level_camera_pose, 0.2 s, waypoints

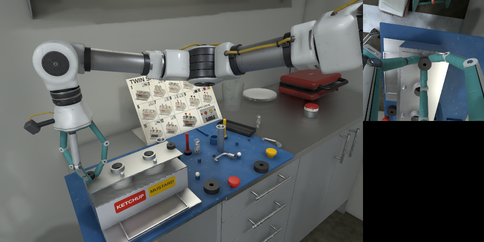R -256 372 479, 0 100 -1, -19 1 98, 20, tips 0 -14 198, 15 9 198, -14 9 198. Base. Camera 525, -2 43 90, 100 6 0
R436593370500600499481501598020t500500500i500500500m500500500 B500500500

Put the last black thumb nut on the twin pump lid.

R435594369500600500534500594005t501515495i476486490m523489491
